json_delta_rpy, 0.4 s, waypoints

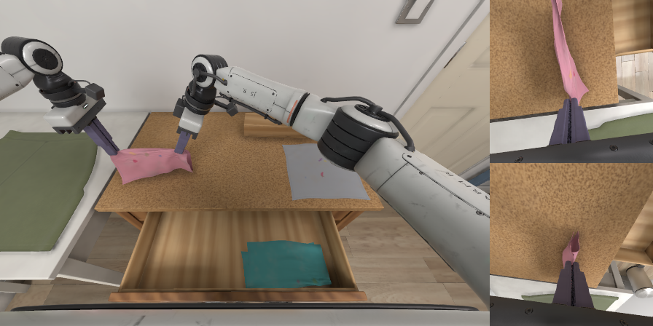R 524 200 920, -1 50 -87, -100 -1 1, 3. L 520 409 916, 0 0 -100, -100 -1 0, 2. Base. Head 0 50. Camera 147 0 1299, 64 0 -77, 0 -100 0

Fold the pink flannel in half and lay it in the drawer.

{"right": {"position": {"x": -16.9, "y": -9.1, "z": 17.1}, "rotation": {"roll": -0.2, "pitch": 0.2, "yaw": 0.0}, "grip": 0.00}, "left": {"position": {"x": -16.9, "y": -6.8, "z": 17.4}, "rotation": {"roll": 0.1, "pitch": 0.3, "yaw": 0.0}, "grip": 0.00}, "head": {"pan": 0.2, "tilt": -0.1}}
